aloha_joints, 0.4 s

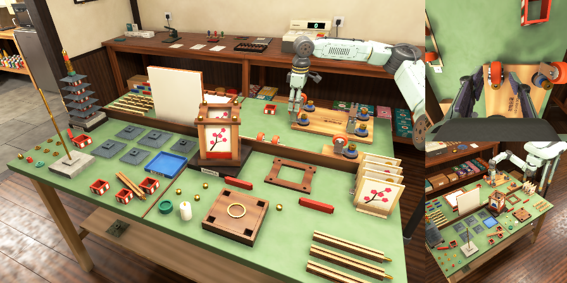R joints 84 106 -81 98 107 -97 24, 648 -273 105, 0 0 -100, -13 -99 0, 52. Torso joints 595. Base. Camera 615 829 642, 30 -77 -56, -94 -33 -5
[1.469, 1.851, -1.408, 1.710, 1.870, -1.685, 0.416, 0.43, 0.595, 0.000, 0.000, 0.000]

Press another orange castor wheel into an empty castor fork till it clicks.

[1.468, 1.856, -1.401, 1.704, 1.877, -1.694, 0.414, 0.52, 0.595, 0.000, 0.000, 0.000]
